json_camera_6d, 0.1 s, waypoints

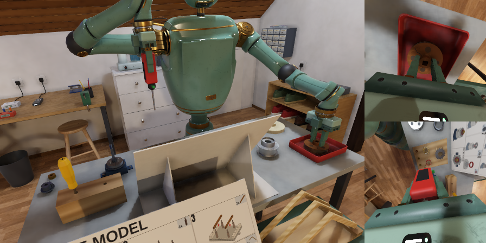R -121 -194 748, 7 90 42, 38 37 -85, 42. L 563 83 858, 6 90 43, 38 37 -85, 29. Base. Camera 516, -6 -90 -43
{"right": {"position": [-0.121, -0.194, 0.748], "rotation": [0.923, -0.217, 0.318, 0.379, 0.369, -0.849], "gripper": 0.042}, "left": {"position": [0.563, 0.083, 0.858], "rotation": [0.923, -0.213, 0.321, 0.381, 0.373, -0.846], "gripper": 0.029}, "base": [0.000, 0.000, 0.000]}

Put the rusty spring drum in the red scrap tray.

{"right": {"position": [-0.121, -0.195, 0.748], "rotation": [0.924, -0.219, 0.315, 0.377, 0.371, -0.849], "gripper": 0.032}, "left": {"position": [0.563, 0.083, 0.858], "rotation": [0.922, -0.213, 0.323, 0.382, 0.369, -0.847], "gripper": 0.061}, "base": [0.000, 0.000, 0.000]}
